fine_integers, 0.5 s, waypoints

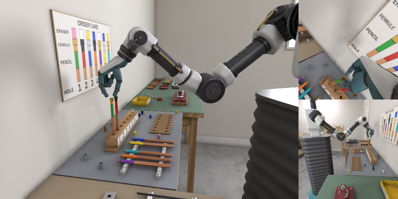R 611 -288 1094, 0 0 -100, 99 -12 0, 6, tips 15 32 124, 15 61 125, 7 44 73, -10 40 65, -21 39 59. Base. Camera 612 414 1254, -20 -95 -26, -98 21 -1
61083,-28763,109430,23542,20779,-48,580,1503,3177,12402,1539,6144,12546,655,4370,7327,-982,4017,6528,-2128,3929,5890,0,0,0

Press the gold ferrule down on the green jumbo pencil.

61137,-28819,109109,23547,20783,-54,0,1512,3754,12403,1717,5170,12554,653,4374,7436,-983,4017,6633,-2118,3931,6011,-1,3,3
